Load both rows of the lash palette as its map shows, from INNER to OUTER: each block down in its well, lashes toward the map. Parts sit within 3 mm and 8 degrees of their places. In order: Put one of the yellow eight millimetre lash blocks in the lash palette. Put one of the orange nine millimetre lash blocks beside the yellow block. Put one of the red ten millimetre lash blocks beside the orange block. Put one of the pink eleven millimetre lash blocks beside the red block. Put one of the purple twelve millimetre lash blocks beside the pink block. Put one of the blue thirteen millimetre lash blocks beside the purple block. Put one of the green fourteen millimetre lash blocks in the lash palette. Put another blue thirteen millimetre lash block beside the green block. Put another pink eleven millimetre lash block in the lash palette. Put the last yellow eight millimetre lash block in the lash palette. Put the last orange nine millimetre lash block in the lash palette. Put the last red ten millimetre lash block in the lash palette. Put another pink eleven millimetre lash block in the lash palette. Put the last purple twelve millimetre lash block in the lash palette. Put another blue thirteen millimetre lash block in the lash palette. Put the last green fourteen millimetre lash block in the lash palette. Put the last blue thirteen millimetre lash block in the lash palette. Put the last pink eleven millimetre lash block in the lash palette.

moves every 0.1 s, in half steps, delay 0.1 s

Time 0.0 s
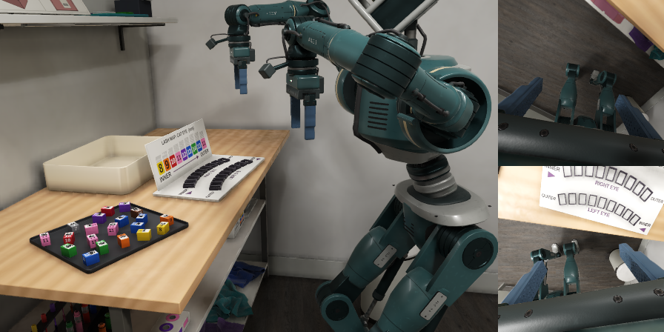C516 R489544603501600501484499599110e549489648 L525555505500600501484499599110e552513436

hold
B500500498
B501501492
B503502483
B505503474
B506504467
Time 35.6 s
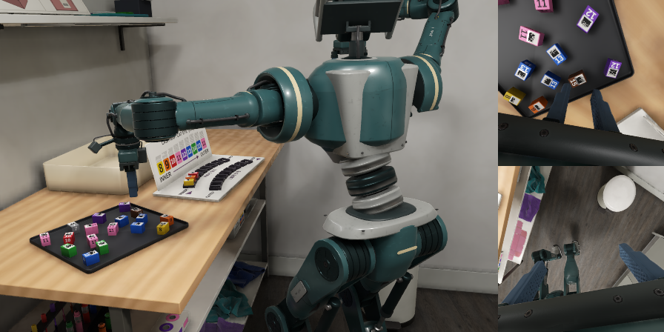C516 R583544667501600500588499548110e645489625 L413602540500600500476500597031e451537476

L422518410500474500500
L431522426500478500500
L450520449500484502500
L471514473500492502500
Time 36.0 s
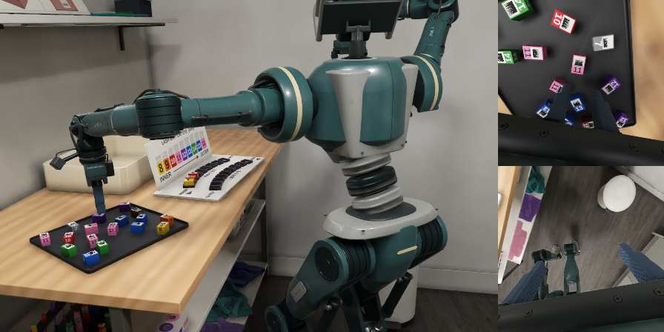C516 R583544667501600500588499548110e645489625 L397605521501600500458500591031e453536473

L487506487
hold
hold
hold
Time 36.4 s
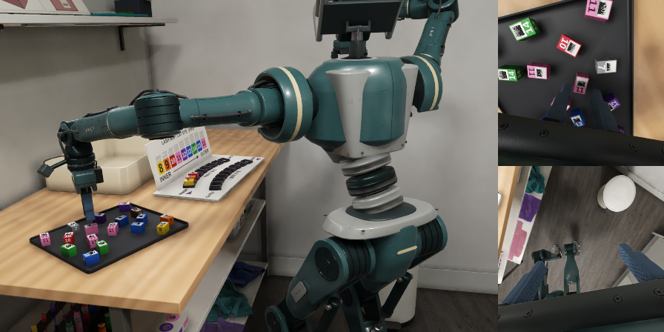C516 R583544667501600500588499548110e645489625 L393607516500600500455500589031e453536474

L500514502500498500500
L500528502
L501532502500498500500
L502528500e498508501
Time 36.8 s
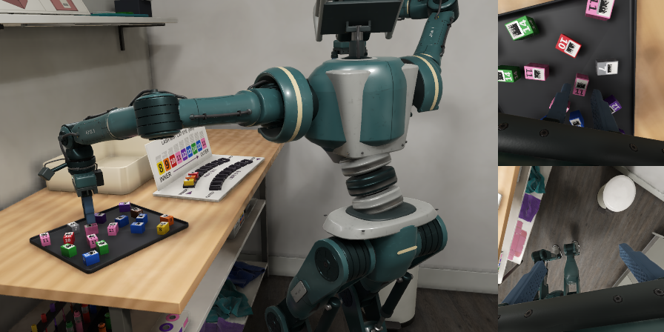C516 R583544667501600500588499548110e645489625 L393610517500600500454500589031e452536475

L500522500
L500514500
L500506500
hold
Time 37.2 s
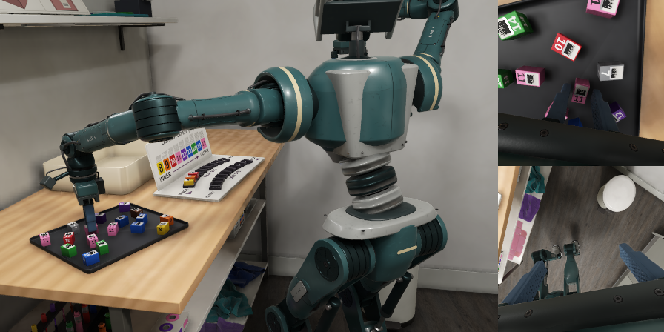C516 R583544667501600500588499548110e645488625 L393615517500600500454500589031e451538475

L500500500500500500485
hold
hold
hold
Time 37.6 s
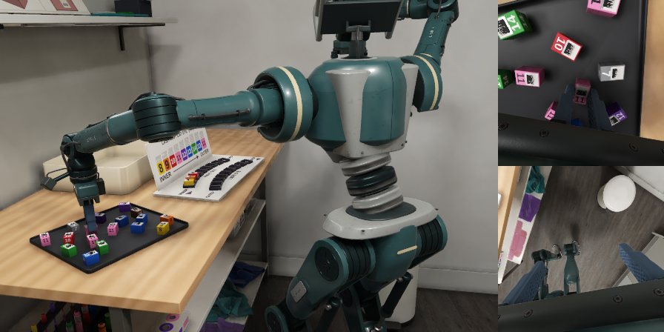C516 R583544667501600500588499548110e645488625 L393615517500600500454500589020e451538475

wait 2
L500494500500500500496
L500486500
L500472500
L501458502
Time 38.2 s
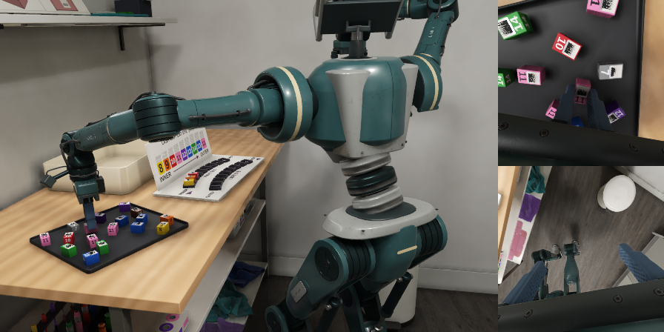C516 R583544667501600500588499548110e645488625 L393613517500600500454500589019e452537475

L511448513500504500500
L525448526500508500500
L547458552500516500500
L566470579500524500500
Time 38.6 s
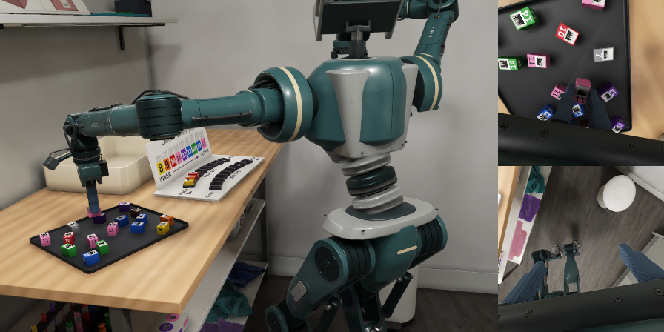C516 R583544667501600500588499548110e645488625 L396603521499600500457499590019e453536473

L580478599498530500500
L585484610499532498500e475512527
L583488618500534498500e463520543
L580492623500534498500
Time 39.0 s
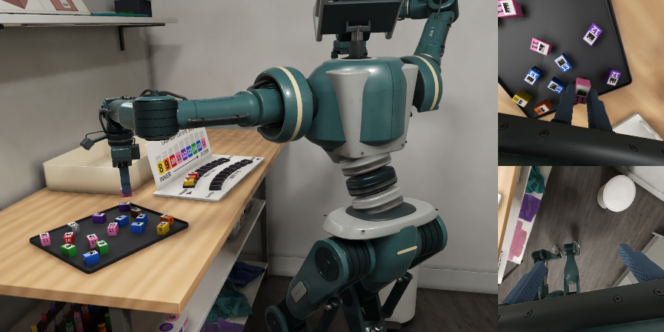C516 R583544667501600500588499548110e645489625 L413598542500600500478500598019e451537476

L576494624500534500500
L571498627500534500500
L564500630502534500500
L559504633502532499500
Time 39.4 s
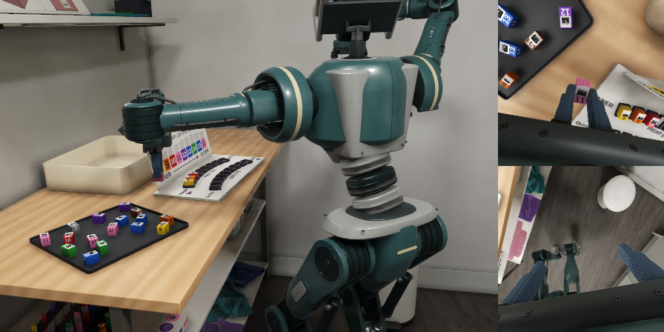C516 R583544667501600500588499548110e645488625 L429597569500600499503501600019e441542492

L555506634500528500500
L550510637500522500500e479518637
L544516638502514500500e493516638
L539522634502506500500
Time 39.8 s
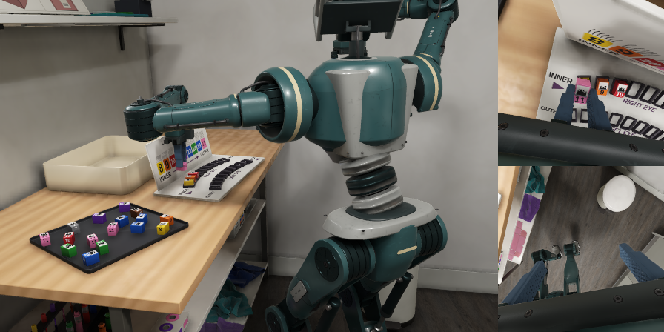C516 R583544667501600500588499548110e645489625 L441599598500600499522501598019e434547520

L532530618
L523530598
L512522562
L505512530
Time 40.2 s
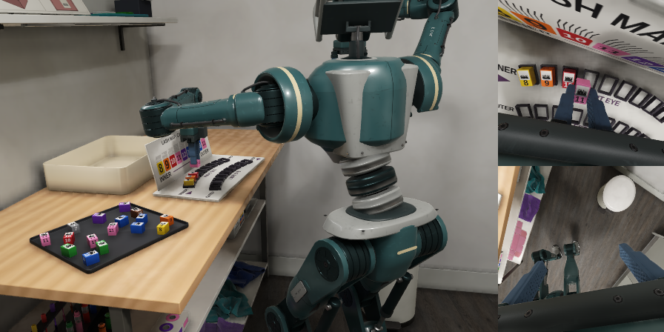C516 R583544667501600500588499548110e645489625 L447605621500600499523501597019e437551545

L500506510
hold
hold
hold
L499510498
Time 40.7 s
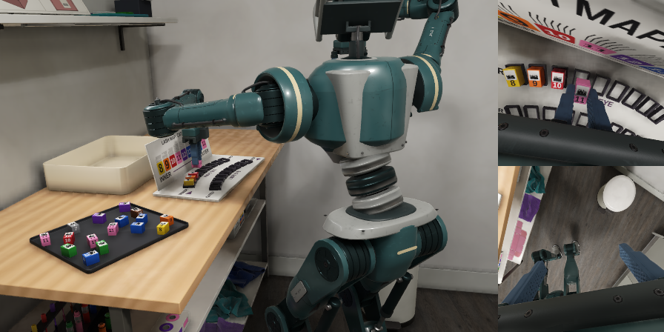C516 R583544667501600500588499548110e645489625 L447606623500600500523500597019e438552549

L499522498
L499528498
L499524498
L500520500
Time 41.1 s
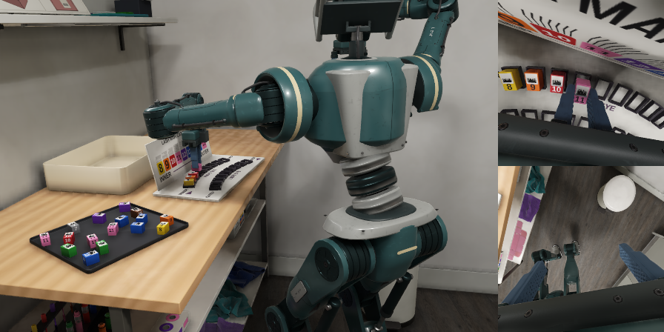C516 R583544667501600500588499548110e645489625 L447610623500600500523500597019e438554548

L500516500
L502512500
L500510500
hold
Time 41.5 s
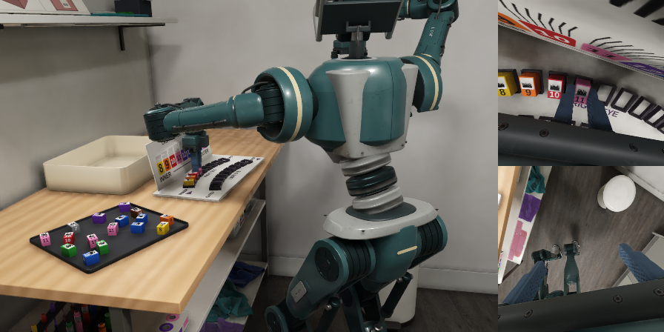C516 R583544667501600500588499548110e645489625 L447613623500600500523500597019e438555548

hold
hold
L500502500500500500510
L500502500500500500506
hold
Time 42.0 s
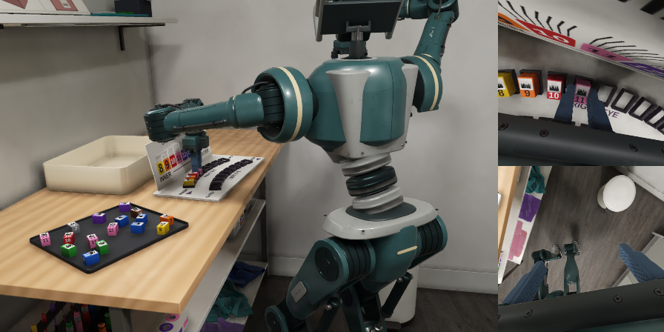C516 R583544667501600500588499548110e645489625 L447614623500600500523500597020e438555548

hold
L500496500
L500492500
L500480500
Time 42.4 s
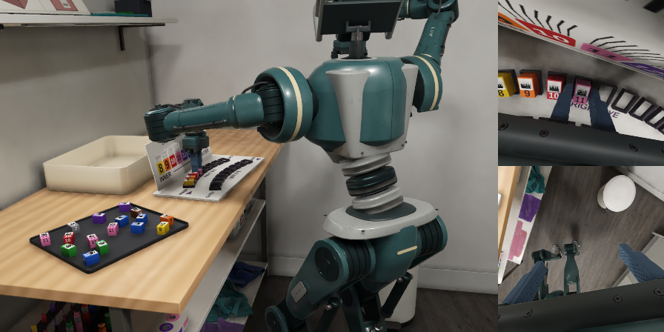C516 R583544667501600500588499548110e645489625 L447613623500600500523500597025e438555548

L499464498500502500500
L497450487500512500500e493474488
L493446470500530500500
L484450445500552500506
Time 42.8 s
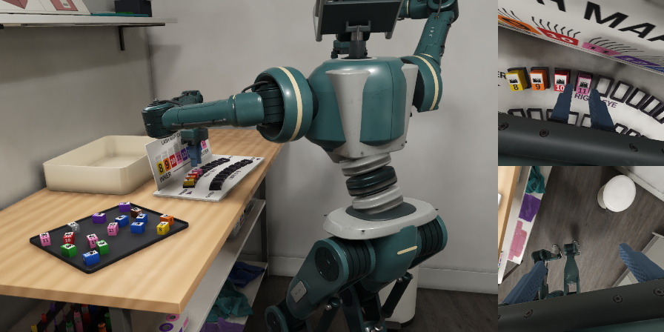C516 R583544667501600500588499548110e645489625 L447605621500600500529500596025e437552547

L475460420500574500500
L469468404500590500500
L466472398498600500500
L461476394498602500500
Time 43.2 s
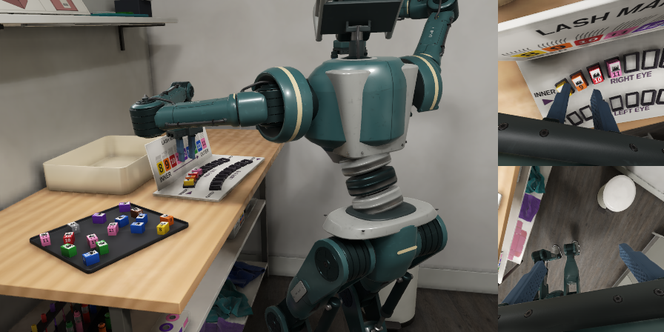C516 R583544667501600500588499548110e645489625 L441597604500600501576499565031e434548532

L457480395500604500500
L452486397500604500500
L448492398498604500500
L441500402498604500500
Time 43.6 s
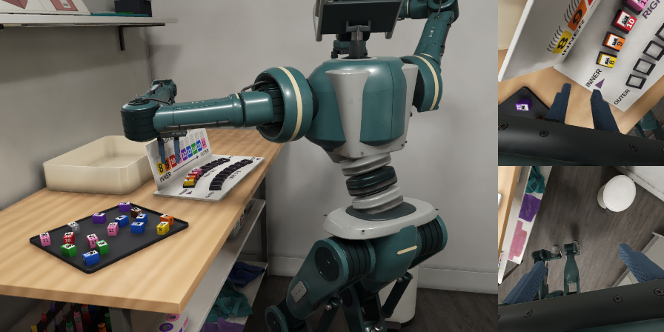C516 R583544667501600500588499548110e645489625 L432593582500600500600500496031e435545509

L435508407500604500500
L430522414500604500500
L424536423500602500500
L424550437500594502500
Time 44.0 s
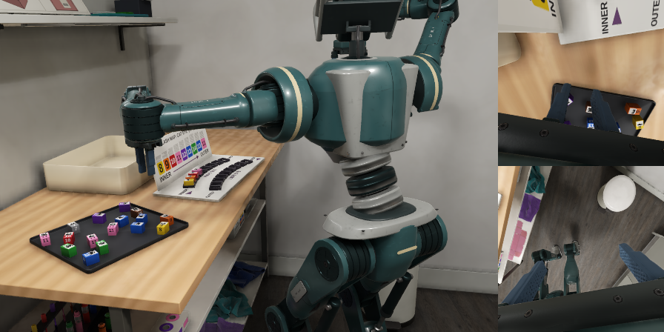C516 R583544667501600500588499548110e645489625 L418596562501600500570500429031e440542492

L433556454501582502500
L451548472502560500500
L471530485500536500500
L487514495500516502500
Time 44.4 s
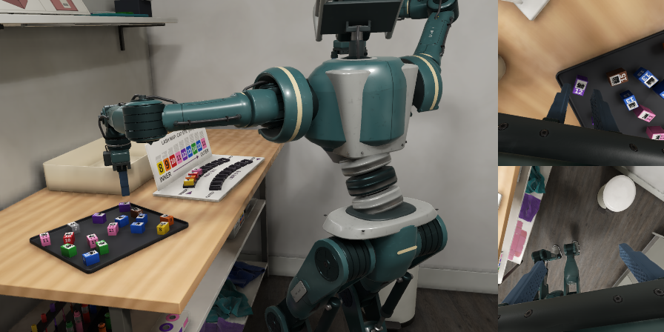C516 R583544667501600500588499548110e645489625 L405606553501600500526500403031e442541489

hold
hold
L500500500500500500500
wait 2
L501516502
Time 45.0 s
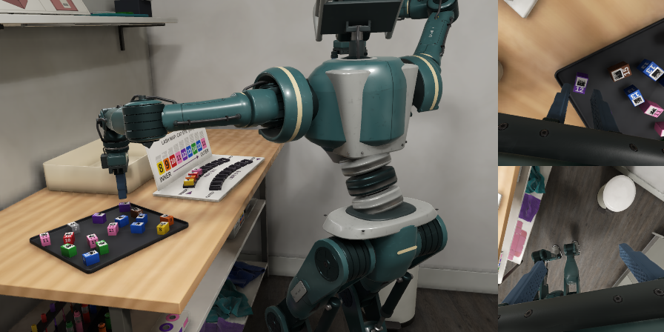C516 R583544667501600500588499548110e645489625 L404607553500600500522500402031e442541489

L501530502
L500534502
L500528502
L500520500
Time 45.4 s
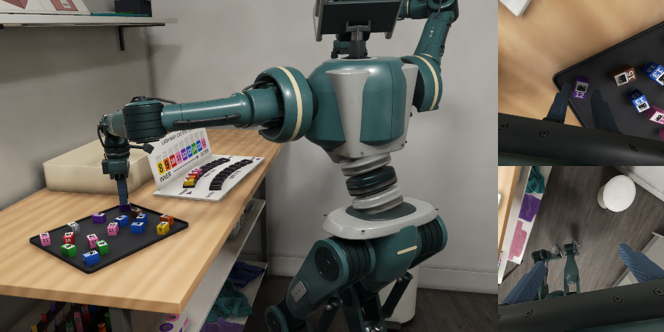C516 R583544667501600500588499548110e645489625 L404612553500600500522500402031e442542490

L500514500
hold
L500502500
L500500500500500500485
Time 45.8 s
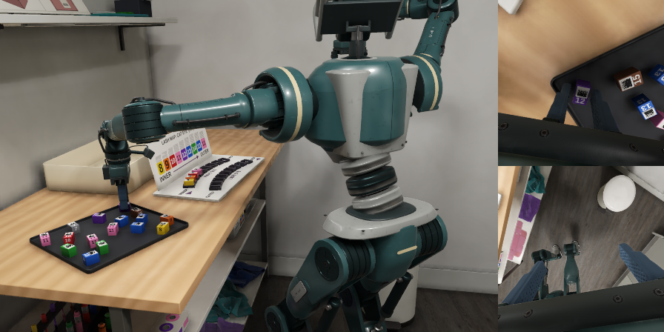C516 R583544667501600500588499548110e645489625 L404615553500600500522500402031e441542491

hold
hold
hold
hold
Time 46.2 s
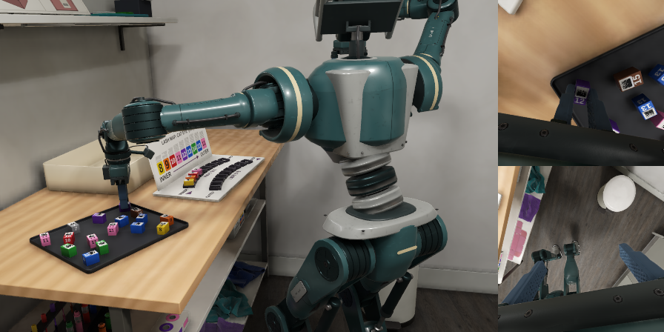C516 R583544667501600500588499548110e645489625 L404615553500600500522500402019e441542491

hold
L500496500500500500496
L500486500
L500470500
L502456500500498500500
L513446507500488500500
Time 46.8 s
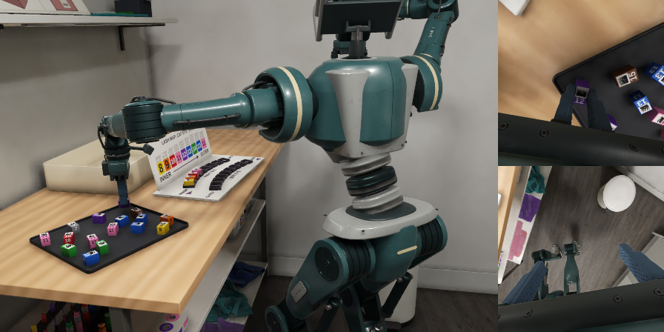C516 R583544667501600500588499548110e645489625 L404611553500600500522500402019e441542490

L527442517500474500500
L552446535498450500500
L574454552498428500500
L585462567500414500500
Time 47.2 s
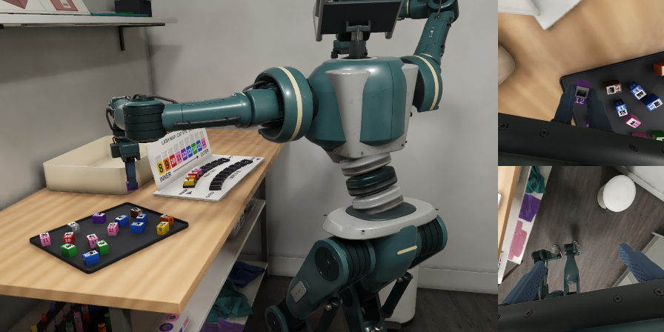C516 R583544667501600500588499548110e645489625 L412599559500600500547500412019e442541489

L589470576500408498500
L587478586500404498500
L581482595500402500500
L574490605500398500500e472520602
